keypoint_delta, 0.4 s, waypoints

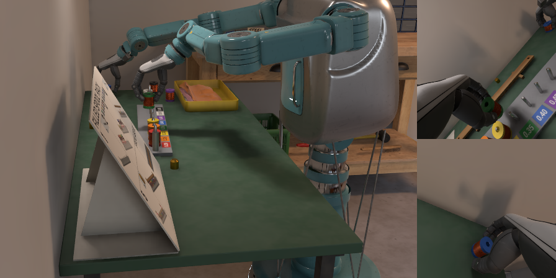R -366 501 1927, -7 100 2, -95 -7 29, 51, tips 15 14 124, 21 79 126, 4 80 125. L -163 418 1517, -10 99 -1, 99 10 1, 26, tips 15 -28 124, 22 -71 125, 4 -68 125. Base. Camera 535, 1 34 94, 100 -3 0

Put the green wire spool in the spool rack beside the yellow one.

R500500500500500500500500499t500499500i500500500m500500500 L509514517486499500516502501t501487497i500508498m500505498 B499499500
